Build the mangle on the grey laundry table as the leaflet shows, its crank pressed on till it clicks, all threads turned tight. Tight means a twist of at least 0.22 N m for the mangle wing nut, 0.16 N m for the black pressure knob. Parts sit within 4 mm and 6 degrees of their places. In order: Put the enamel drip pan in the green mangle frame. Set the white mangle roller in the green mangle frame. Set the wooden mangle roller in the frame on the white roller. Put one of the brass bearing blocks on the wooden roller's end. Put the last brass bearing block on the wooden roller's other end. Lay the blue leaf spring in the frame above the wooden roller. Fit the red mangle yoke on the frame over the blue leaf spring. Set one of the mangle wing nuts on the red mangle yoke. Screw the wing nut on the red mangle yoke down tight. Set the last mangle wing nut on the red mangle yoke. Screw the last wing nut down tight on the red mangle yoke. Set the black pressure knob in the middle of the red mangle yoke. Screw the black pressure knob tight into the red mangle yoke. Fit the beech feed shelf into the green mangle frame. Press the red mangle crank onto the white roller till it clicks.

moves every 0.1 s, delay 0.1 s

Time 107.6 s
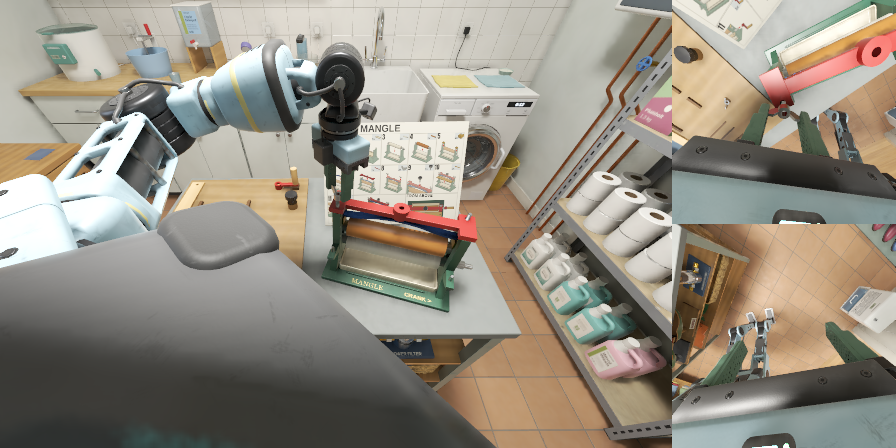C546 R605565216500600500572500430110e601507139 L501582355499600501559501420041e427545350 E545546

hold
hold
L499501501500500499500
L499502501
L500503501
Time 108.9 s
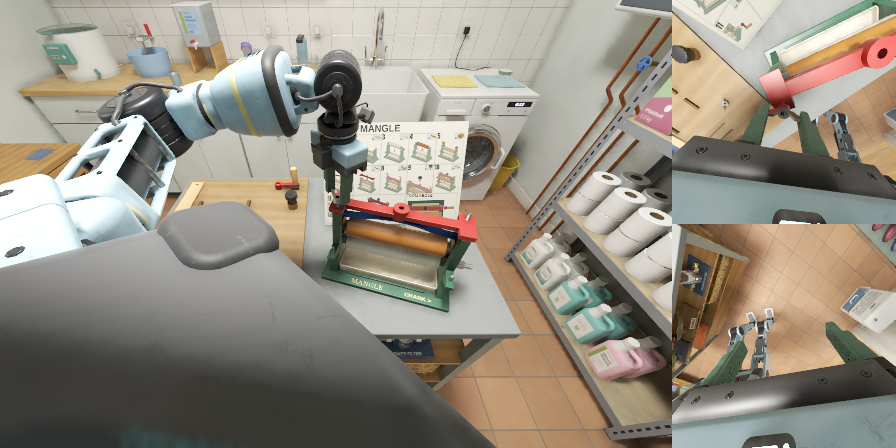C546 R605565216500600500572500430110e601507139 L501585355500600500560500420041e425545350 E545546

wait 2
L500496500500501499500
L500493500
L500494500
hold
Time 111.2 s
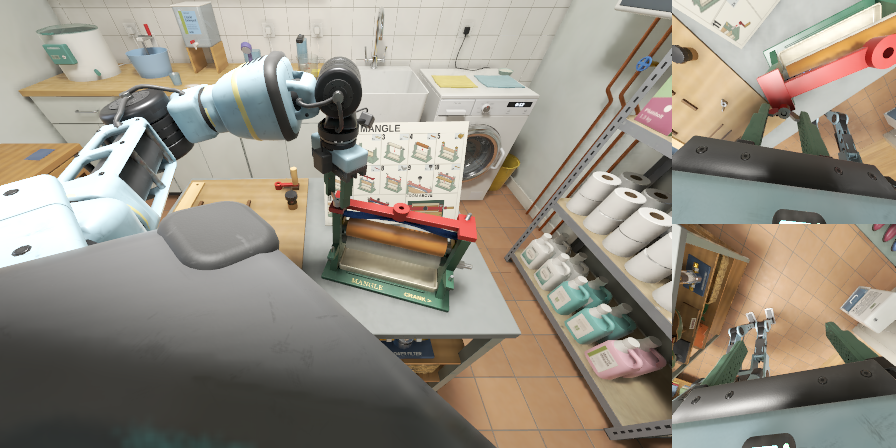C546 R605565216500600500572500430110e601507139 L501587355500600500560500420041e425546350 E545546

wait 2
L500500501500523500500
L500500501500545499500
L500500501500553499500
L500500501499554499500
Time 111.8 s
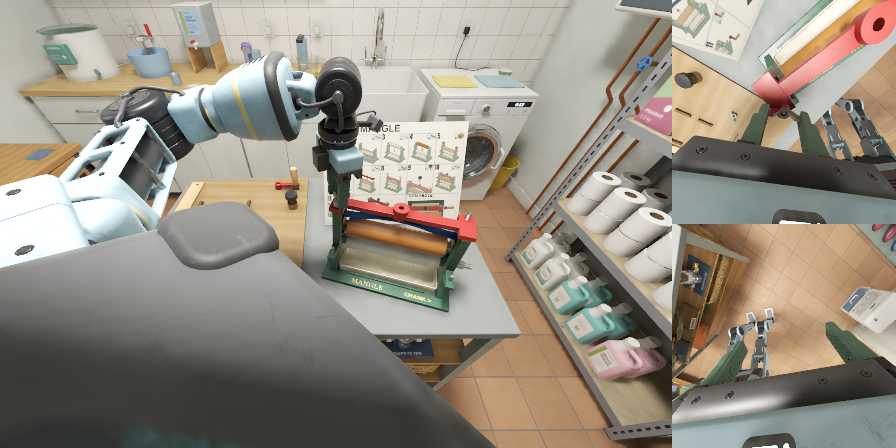C546 R605565216500600500572500430110e601507139 L501587355500600500530500405041e425547350 E545546

L500500501499554499500
L500500501499554499500e499498500
L500500501499554499500
L500500501499555499500
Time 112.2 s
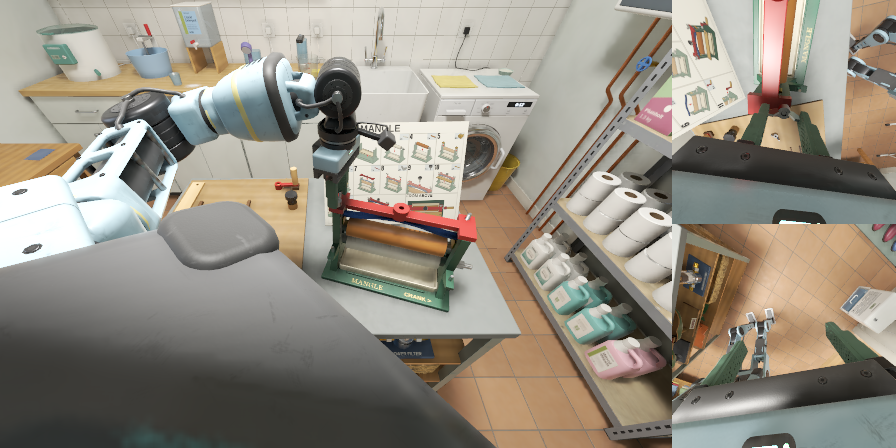C546 R605565216500600500572500430110e601507139 L501587355500600500452500412041e425547350 E545546

L500500501499555500500
L500500501499554500500
L500500501499554499500e500498500
L500500501500554499500
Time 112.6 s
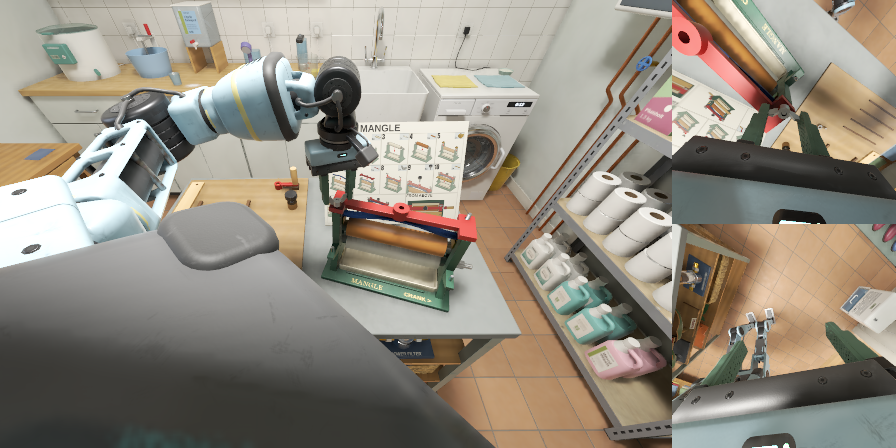C546 R605565216500600500572500430110e601507139 L501587355500600499403500476041e425547350 E545546

L500500501500554499500
L501500501500551499511
L501500501500531499500
L500500500499511499500
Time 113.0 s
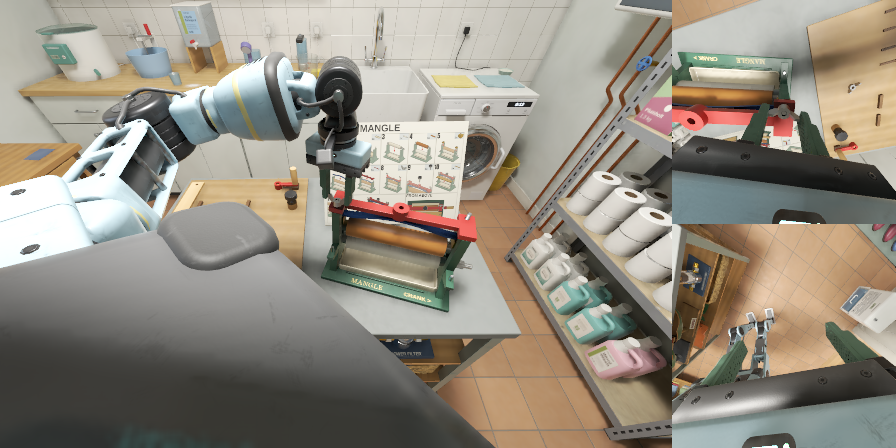C546 R605565215500600500572500430110e601507139 L501587355499600499415500553046e426547350 E545546

hold
L500499500
L500493500
L501487501500500500460
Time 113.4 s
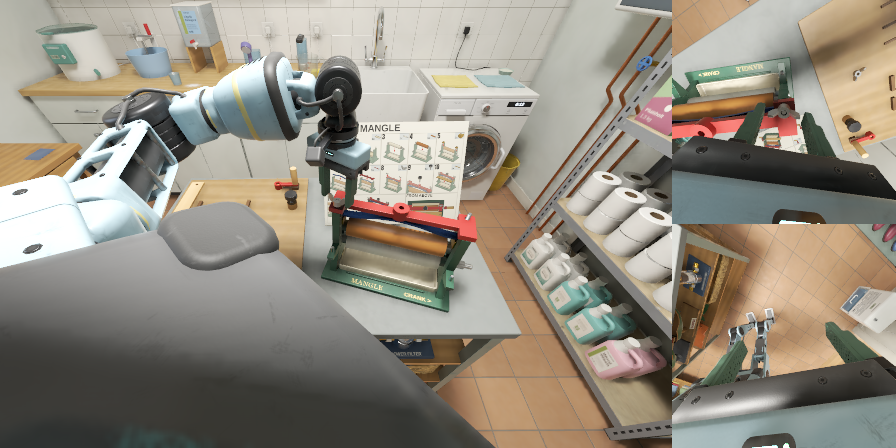C546 R605565215500600500572500430110e601507139 L501587355500600499420501561052e426548350 E545546

L504489505500500500460
L508495510500500500460
L509499511501500500471
L507501509
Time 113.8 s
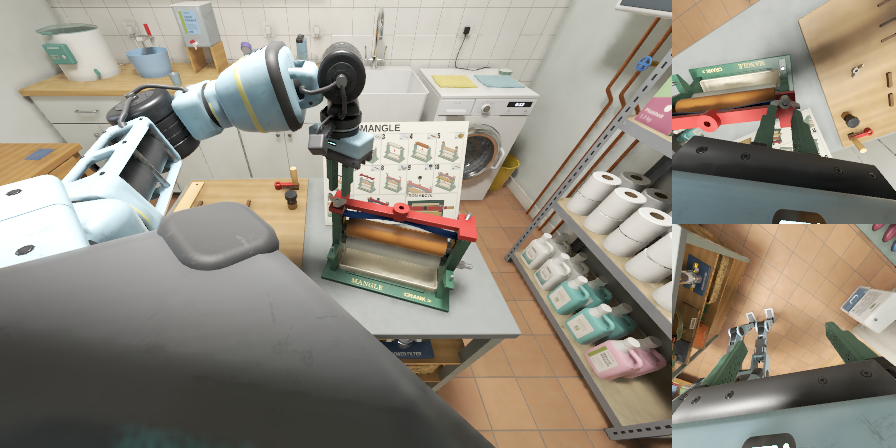C546 R605565216500600500572500430110e601507139 L503582358500600498420501561015e428547351 E545546

L503502505
L501503501
L500507500
L500510500
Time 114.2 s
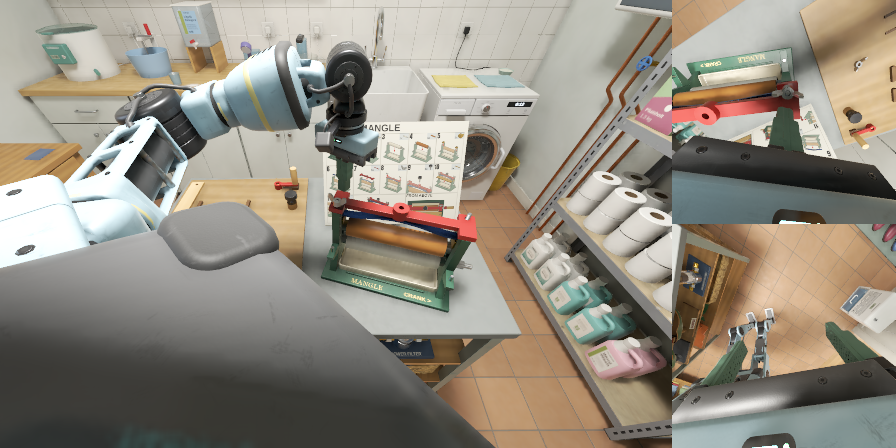C546 R605565215500600500572500430110e601507139 L505583360500600499420500561000e430547351 E545546

L500507500
L500502500
hold
hold
L504500491499494500500e502497500
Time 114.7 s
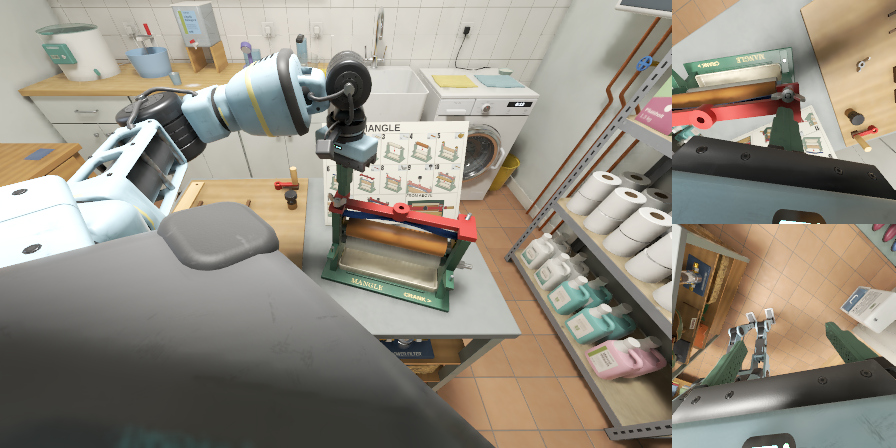C546 R605565215500600500572500430110e601507139 L505586360500600499421500561000e430548351 E545546

L507501482499488500500e505497501
L502501478500487500500
L493501479500487501500
L484499484500487500500
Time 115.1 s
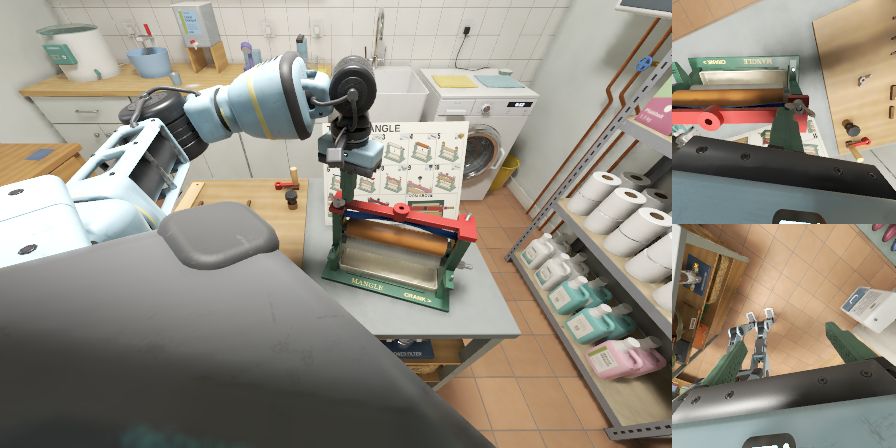C546 R605565216499600500572500430110e601507139 L506587354500600499413500549000e430547351 E545546

L478500492499487500500
L478500503499488500500
L481500512500487501500
L489500520500487501500
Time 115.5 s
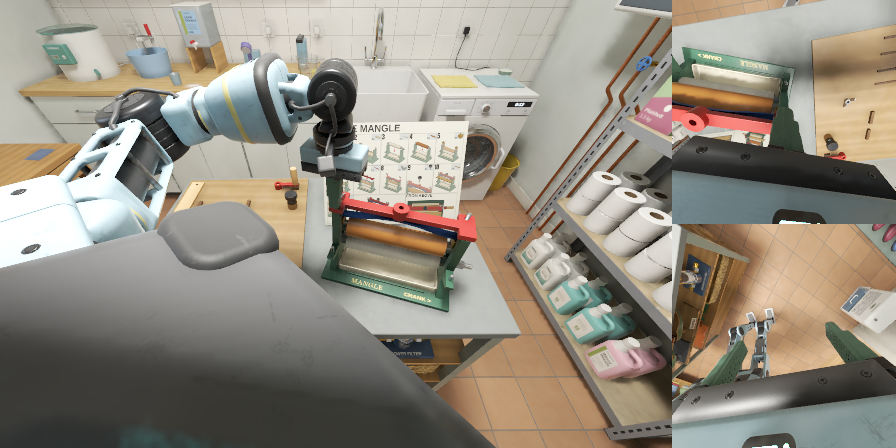C546 R605565216500600500572500430110e601507139 L499586351501600499405501532000e422547349 E545546

L498501523500487501500
L508501521500487500500
L517500516500487500500
L522500506500488500500
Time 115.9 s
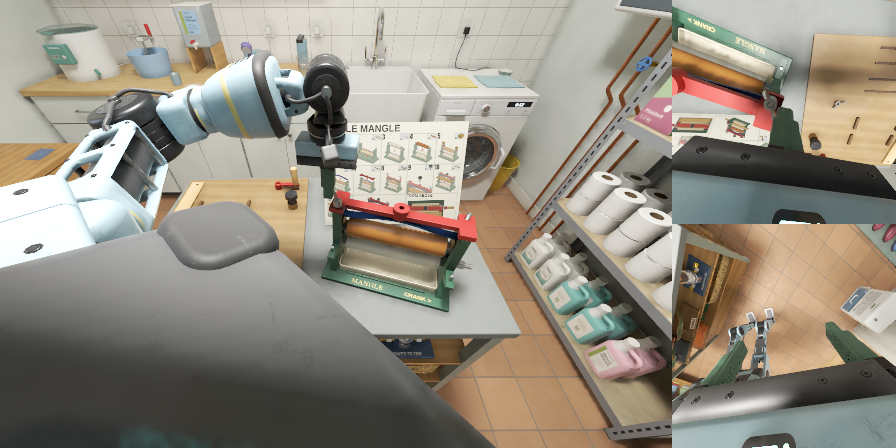C546 R605565216500600500572500430110e601507139 L497587359500600498401500512000e422547349 E545546

L523500496501488500500
L518500487501487500500
L511500480501487500500
L500500478500487500500
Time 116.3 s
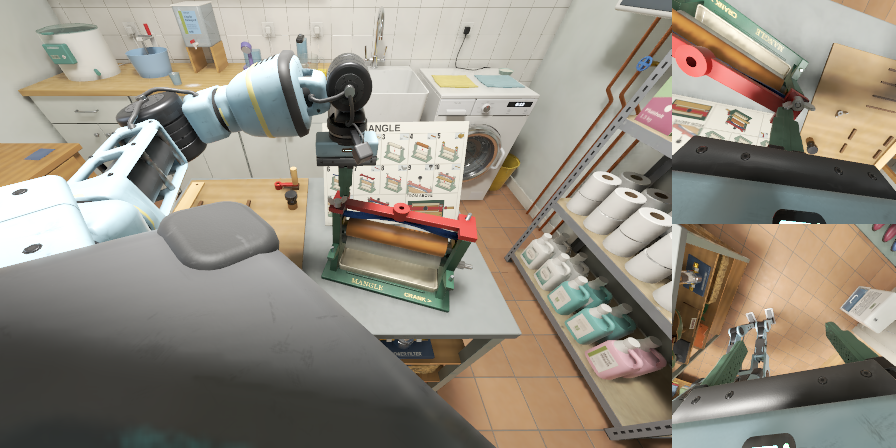C546 R605565216500600500572500430110e601507139 L505587358500600499400500493000e430548351 E545546

L491500478499488499500e488496497
L482500486500488500500
L478500495500487500500
L478500505499487500500
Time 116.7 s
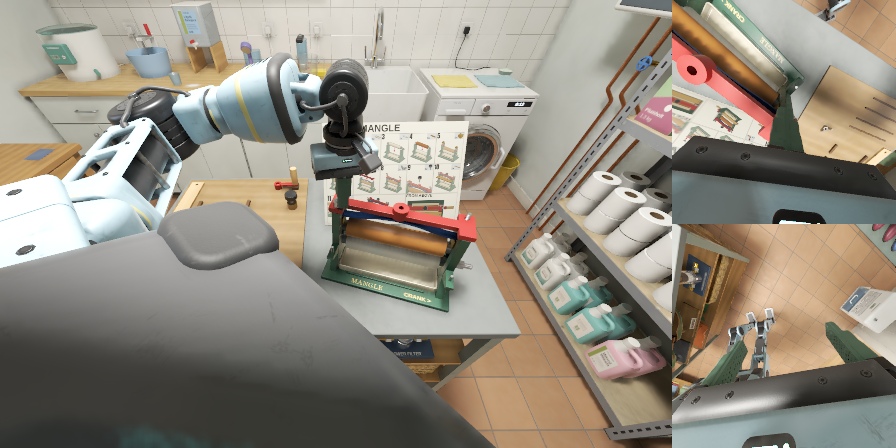C546 R605565216500600500572500430110e601507139 L503587350501600499403500474000e426547350 E545546

L482500514499487500500
L491501520500487501500
L500501523500487501500
L511501520500488501500
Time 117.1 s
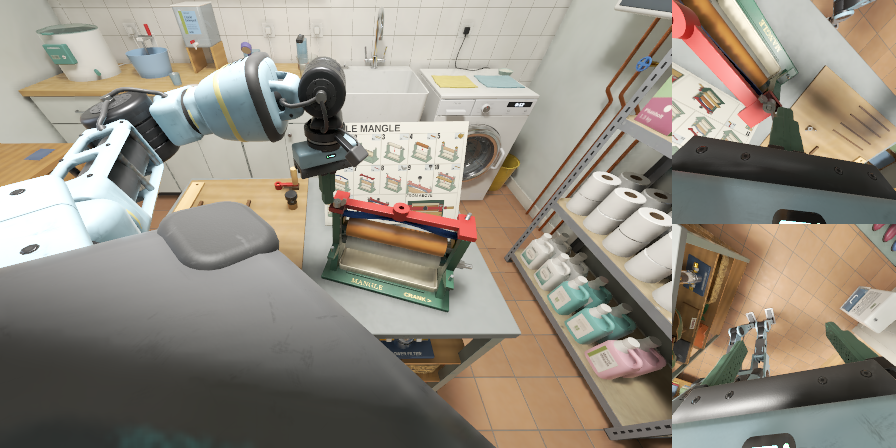C546 R605565216500600500572500430110e601507139 L496587355501600499410500455000e420547348 E545546

L519500513500488500500
L522500504501487500500
L522500494501487500500
L516500485500487500500
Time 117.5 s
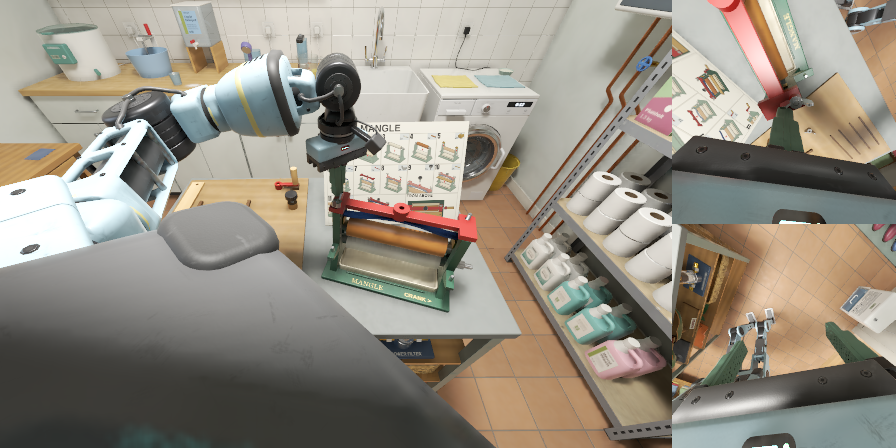C546 R605565216500600500572500430110e601507139 L502587360500600499421500439000e427547350 E545546

L509500479500488500500
L498500478500488500500
L488500481500487500500
L481500487500487500500
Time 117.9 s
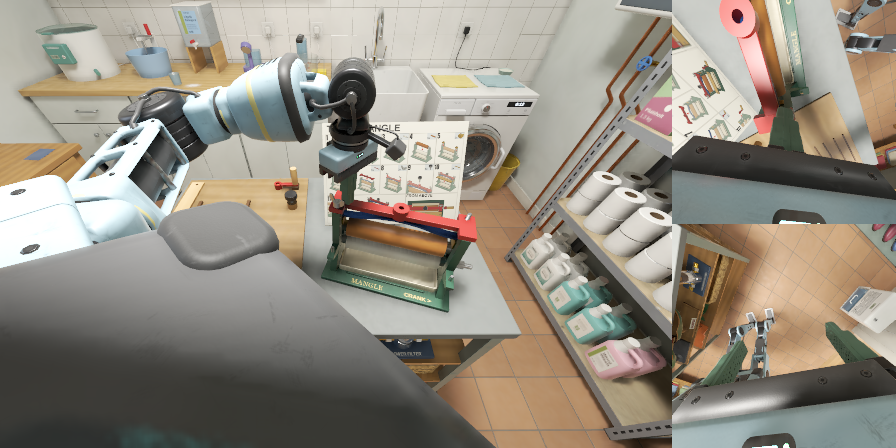C546 R605565216500600500572500430110e601507139 L506587353500600500434500425000e430548351 E545546

L477500496500487500500
L479500507499487500500
L484500516499488500500
L493500522500488500500
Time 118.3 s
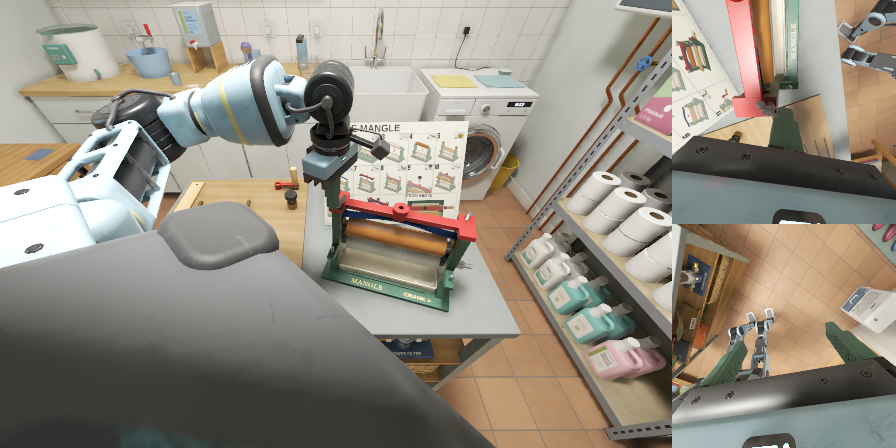C546 R605565216500600500572500430110e601507139 L498587351501600500450500413000e421547349 E545546

L503501523500487501500e505497502
L513501519501487501500
L520500512501487500500
L522500501500487500500
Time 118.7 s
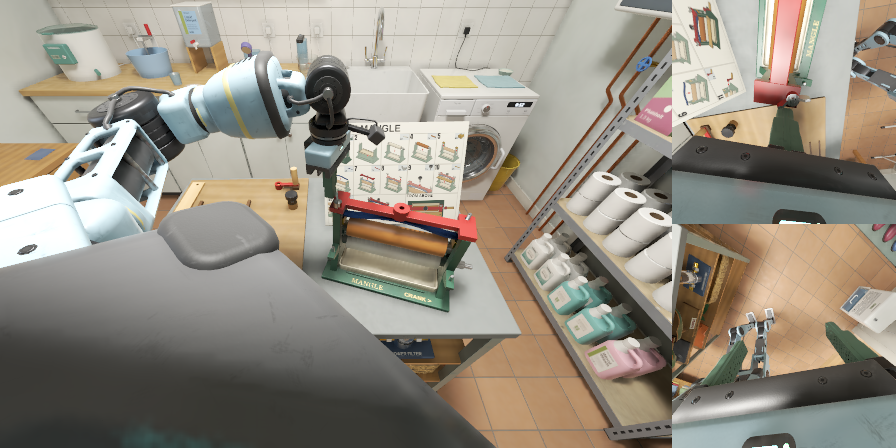C546 R605565216500600500572500430110e601507139 L498587360501600499467500406000e423547349 E545546

L521500492501487500500
L515500483501487500500
L506500478500488500500
L495500479500488500500
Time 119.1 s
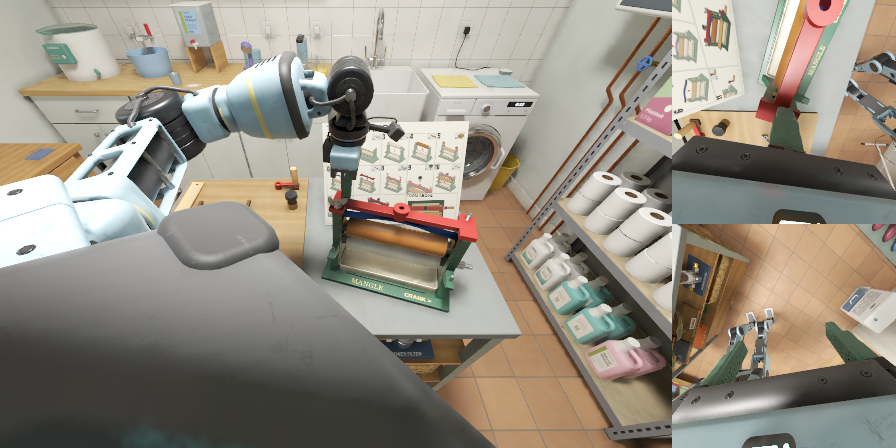C546 R605565216500600500572500430110e601507139 L506587357500600500487500401000e430547351 E545546

L486500482500487500500
L480500490500487500500
L479499498499489500500
L486494500499493501500
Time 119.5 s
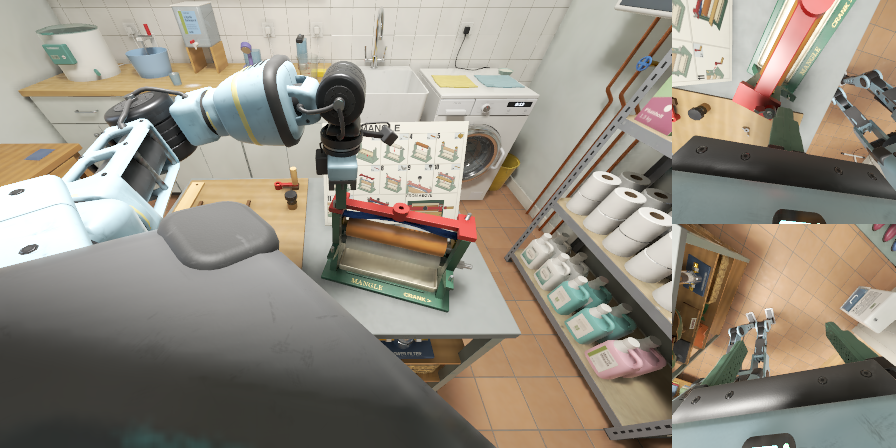C546 R605565216500600500572500430110e601507139 L502587350501600501506501400000e425547350 E545546

L497489500500497501526
L505491504
L506496510
L505498513
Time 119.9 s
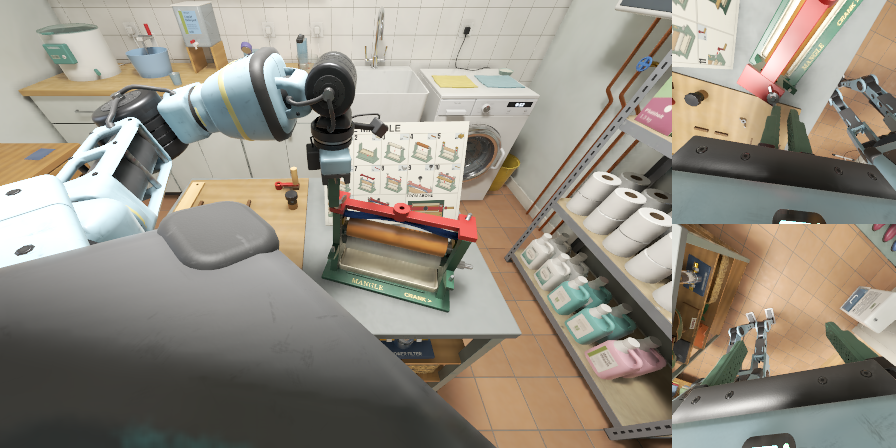C546 R605565216500600500572500430110e601507139 L499584351500600500513500401019e424546350 E545546

L504499512
L503499507
L502500503
hold
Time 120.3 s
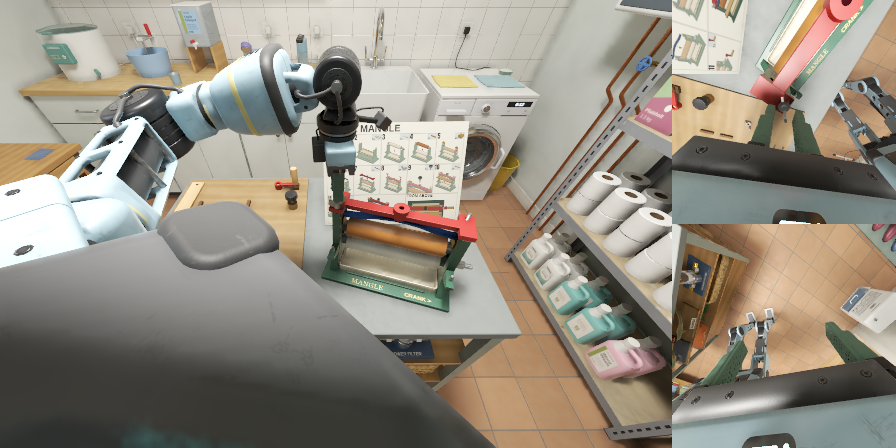C546 R605565216500600500572500430110e601507139 L501583355500600500513500401026e426546350 E545546

hold
L499505499
L499510499
L499511499
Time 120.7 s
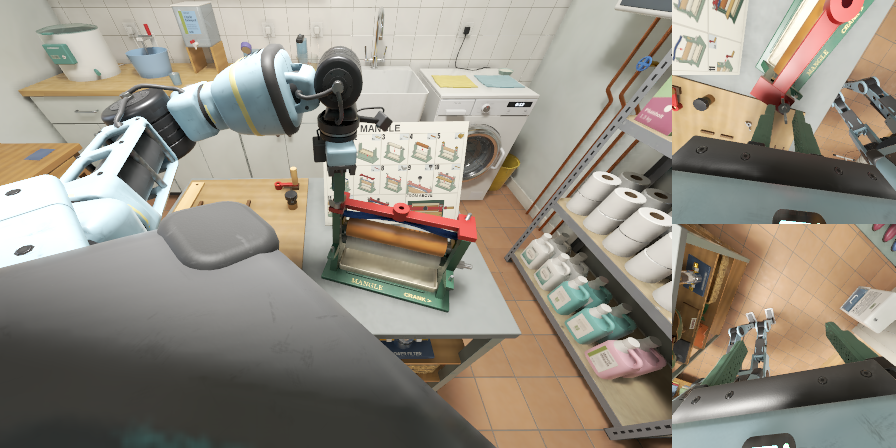C546 R605565216500600500572500430110e601507139 L501584355500600500512500401026e426546350 E545546

L500509499500504499500
L500505500500522499500
L500501500499541500500e499498500
L500500500499550500500
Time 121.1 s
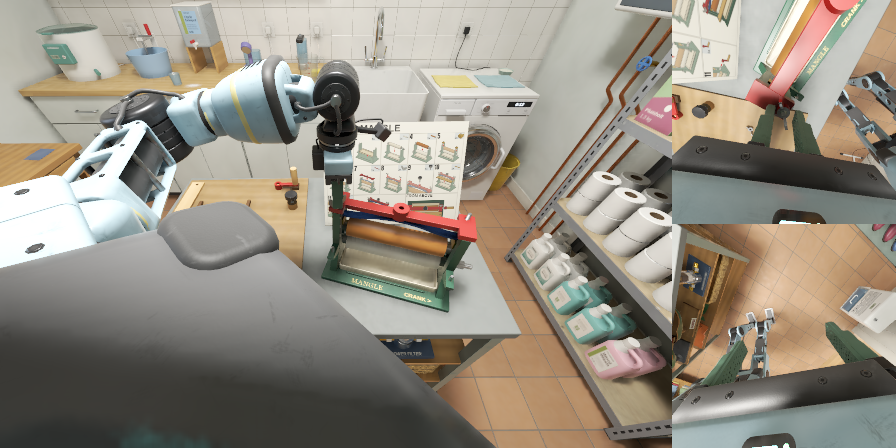C546 R605565216500600500572500430110e601507139 L501588355501600500498500400026e425548350 E545546

L501500500500552499500
L501500500500552499500
L500500500500552499500
L500500499499552499500e500498500
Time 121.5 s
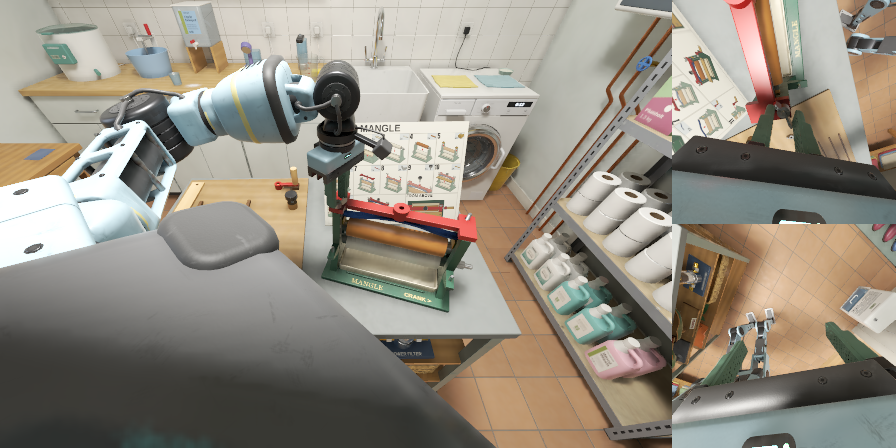C546 R605565216500600500572500430110e601507139 L501588355501600500429500429026e425548350 E545546

L500500499499550500500
L500500499500539500500
L500500499500527499500
L500500499500521500500
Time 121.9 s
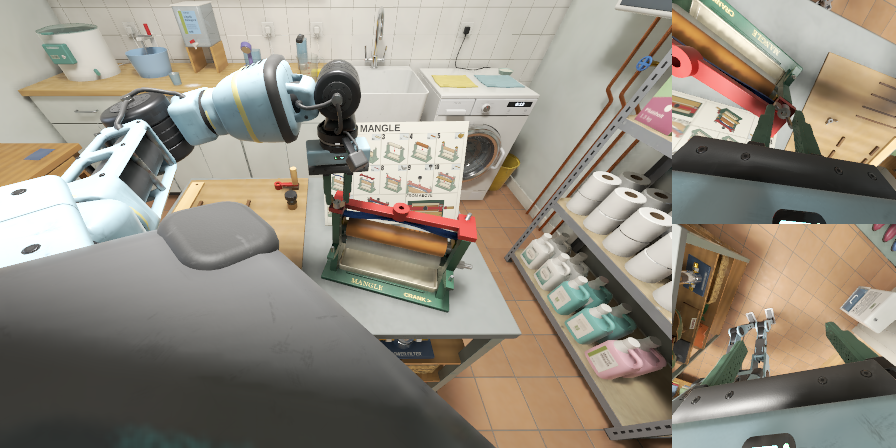C546 R605565216500600500572500430110e601507139 L501588355500600499400500492026e425547350 E545546

L499500500500519500500
L499500500499519500500
L499500500499519500500
L499500500500520500500
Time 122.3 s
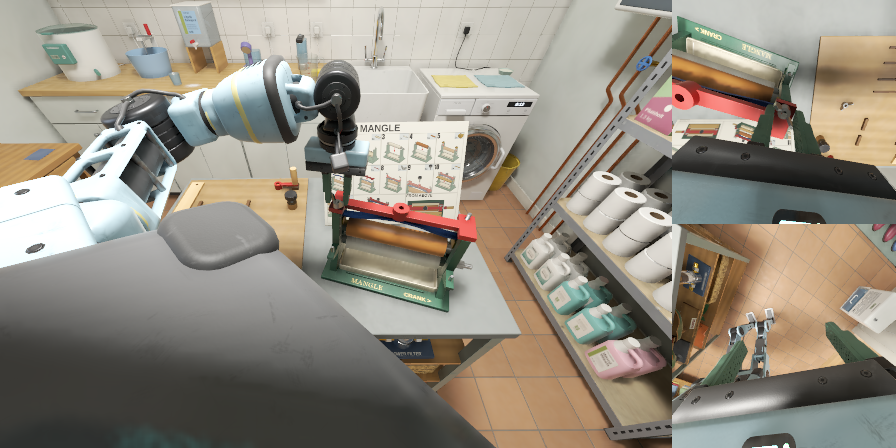C546 R605565216500600500572500430110e601507139 L501588355500600499402501522027e425548350 E545546

L499500500500519500500
L499500500500512500500
hold
L500500500500499500500
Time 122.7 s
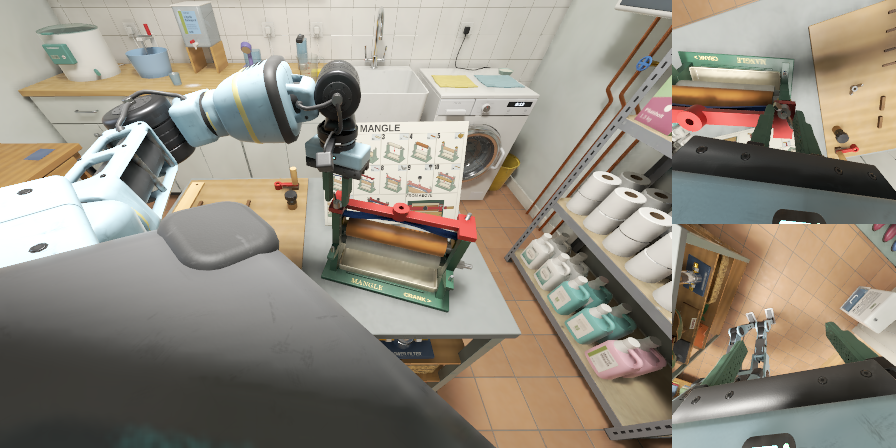C546 R605565216500600500572500430110e601507139 L501588355500600499411501545027e425548350 E545546

L500500500500499500500
hold
hold
hold
L499500500500501500506
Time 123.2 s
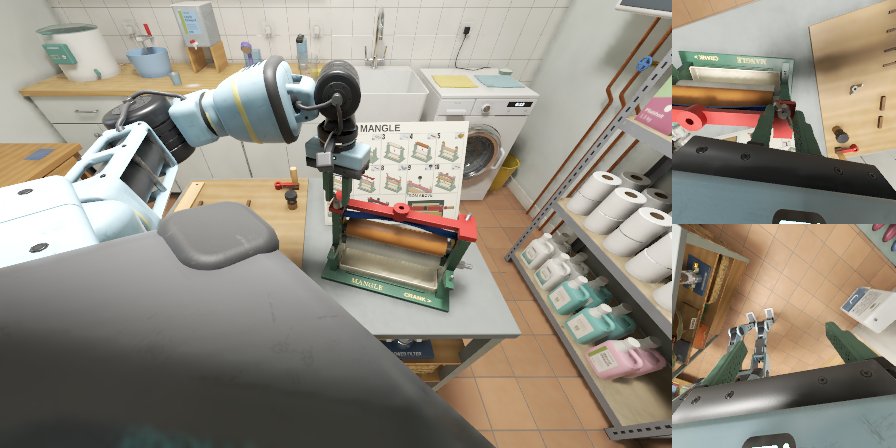C546 R605565216500600500572500430110e601507139 L501588355500600499410501544027e425548350 E545546

hold
L500499500
L500491500
L499481501500499500525
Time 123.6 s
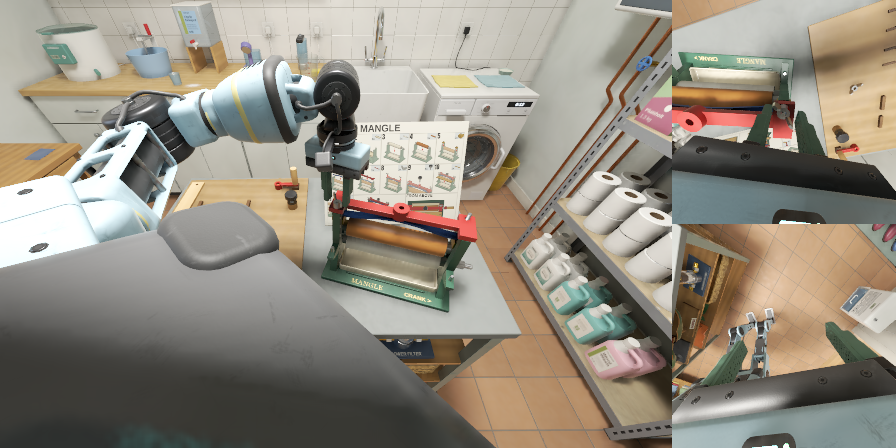C546 R605565216500600500572500430110e601507139 L501587355500600499411501545033e425548350 E545546

L492477503500494500500
L481479506500488501500
L468491511500481501500
L458504515500475500500
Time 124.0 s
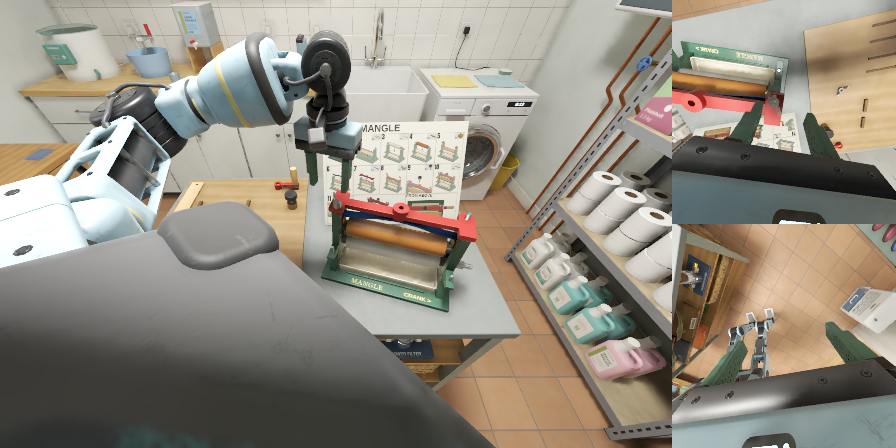C546 R605565216500600500572500430110e601507139 L495578357500600499406500533058e423546349 E545546

L458518514500474500500
L463528512500475500500
L467535512501477501500
L467539512501478501500
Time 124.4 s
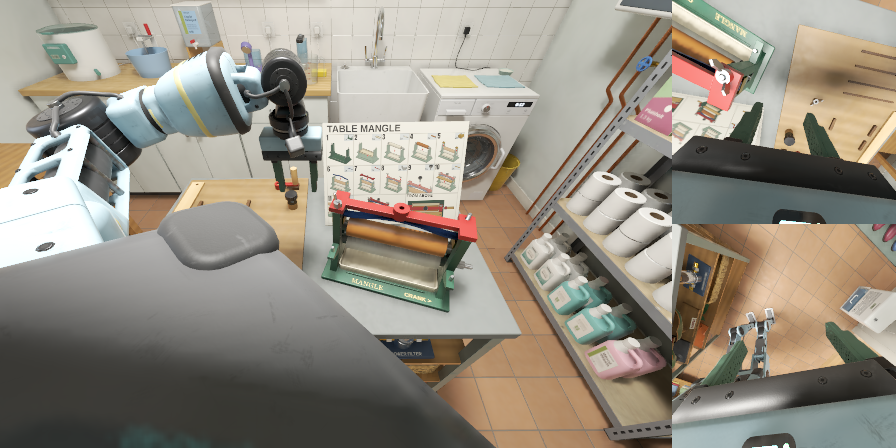C546 R605565216500600500572500430110e601507139 L478588363501600499400500495058e407546341 E545546

L467540511500479500500
L466540511500479500500
L467539511501480500500
L470536510501481500500
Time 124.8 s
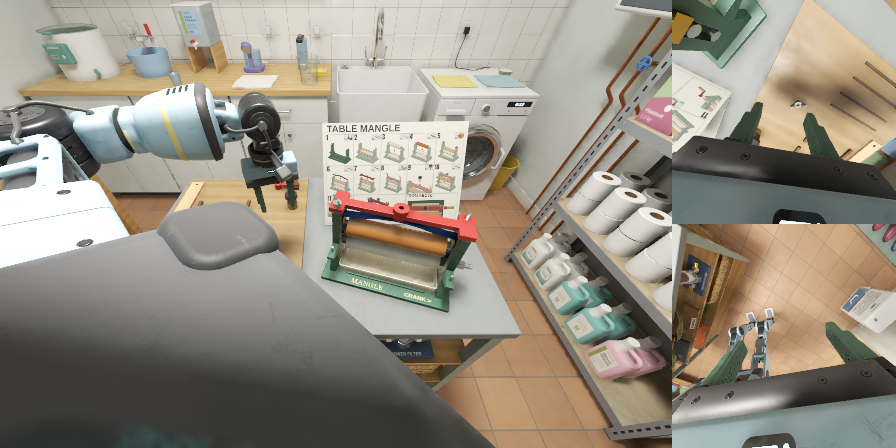C546 R605565216500600500572500430110e601507139 L463605368500600499407500464058e396546333 E545546

L473532509500483501500
L478526508500486501500
L484519506501490500500
L490512503501493500500
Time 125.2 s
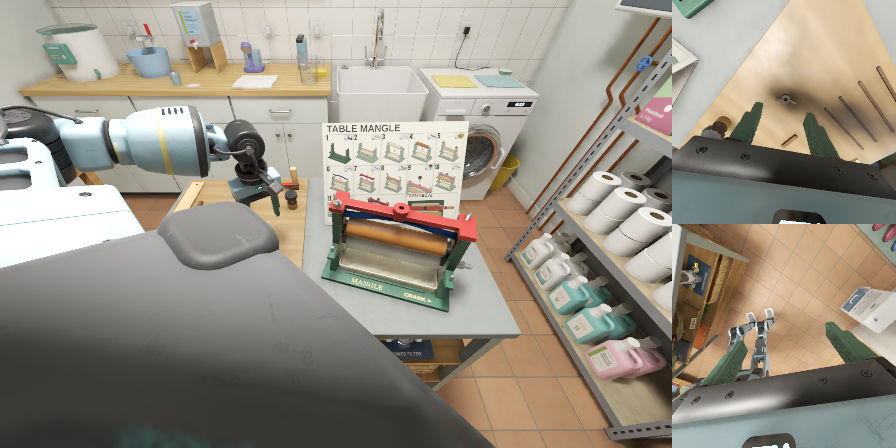C546 R605565216500600500572500430110e601507139 L452619371500600499418499442058e391545329 E545546

L495506501
L499502500500499500500
L500500500
hold
L500501500
L501508500
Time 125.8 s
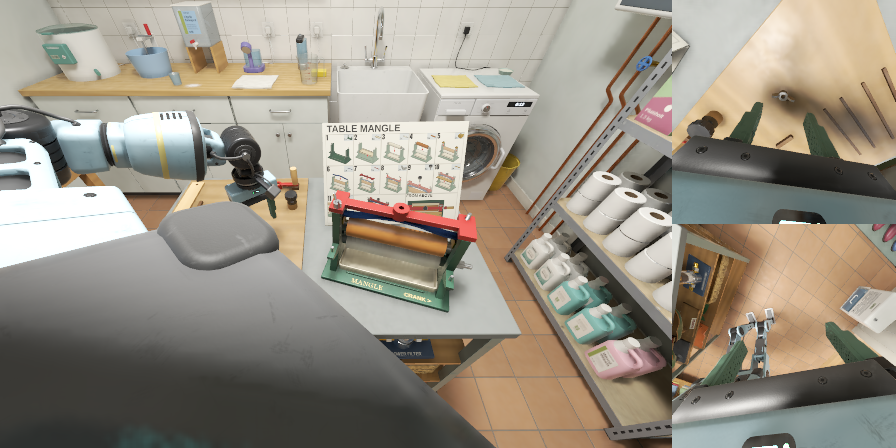C546 R605565216500600500572500430110e601507139 L450621372500600500421500439058e390544328 E545546

L501517501
L501523501
L500525500
L500522500
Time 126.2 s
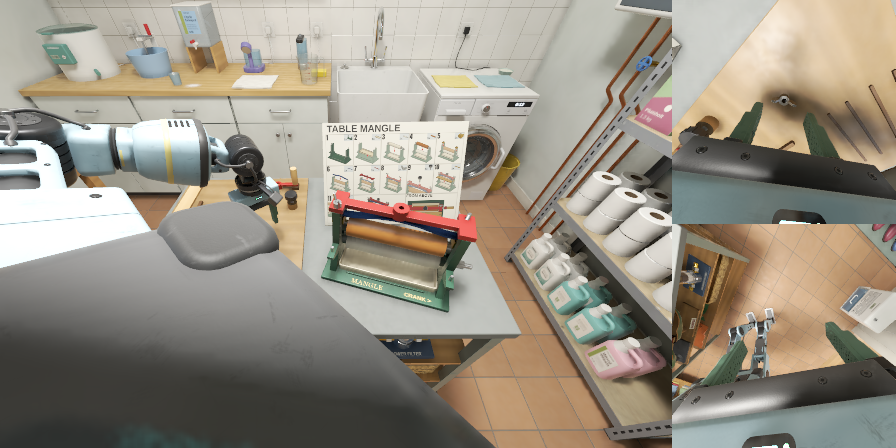C546 R605565216500600500572500430110e601507139 L451627372500600500421500439058e392546330 E545546

L500517500
L500513500
L500510500
L500505500
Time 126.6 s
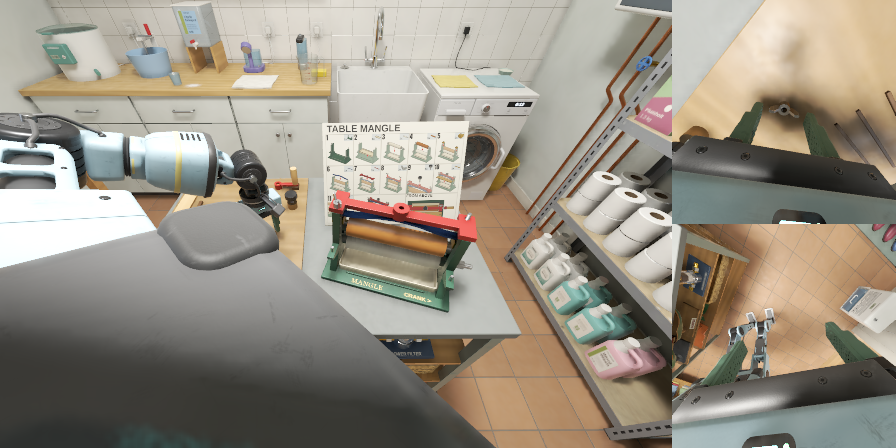C546 R605565216500600500572500430110e601507139 L451635372500600500421500439058e394548331 E545546

hold
L500500500
L500500500500500501474
hold
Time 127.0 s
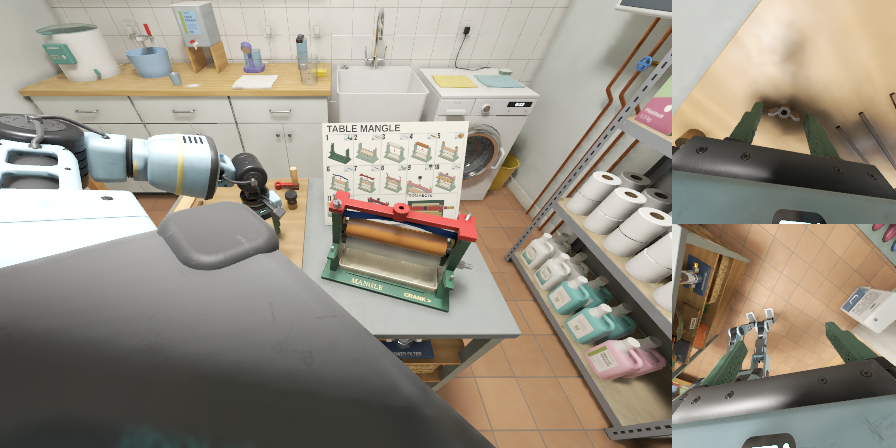C546 R605565216500600500572500430110e601507139 L451637372500600500421500439058e394548332 E545546

L500500500500500500500
hold
hold
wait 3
L500489500
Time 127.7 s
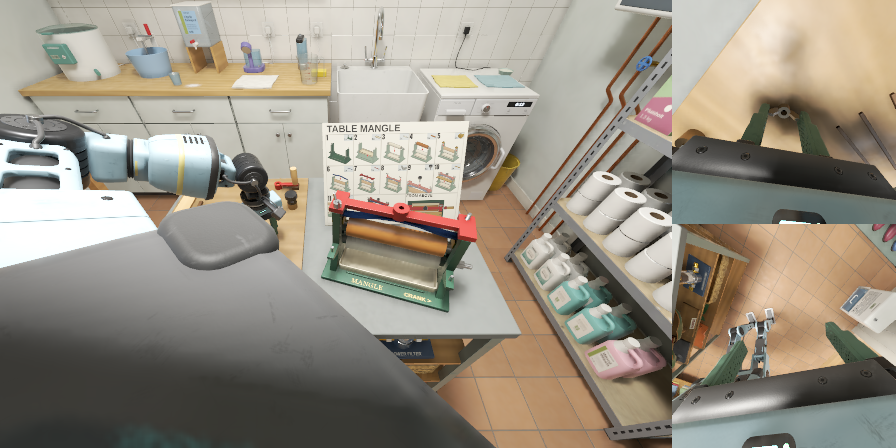C546 R605565216500600500572500430110e601507139 L451637372499600500421499439041e394548332 E545546

L500477500
L502465500
L503457499
L508452498
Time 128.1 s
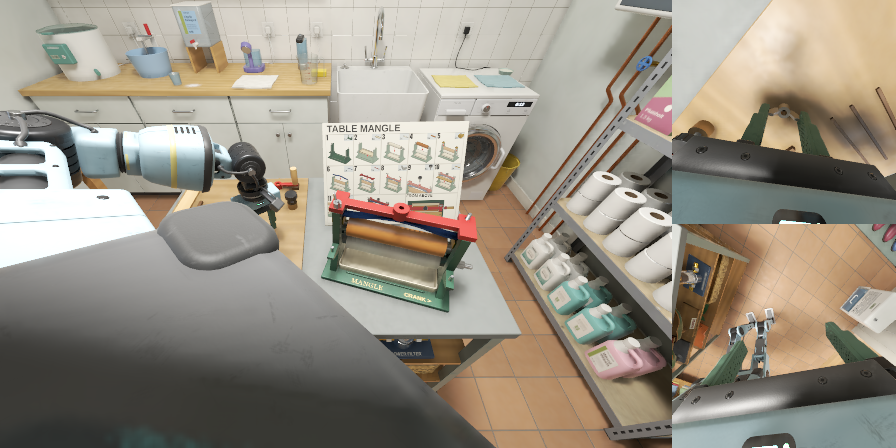C546 R605565216500600500572500430110e601507139 L451628372499600500421500439041e392546330 E545546

L514451497499498500500
L522452496499493500500
L527456494500488500500
L531457493500486500500
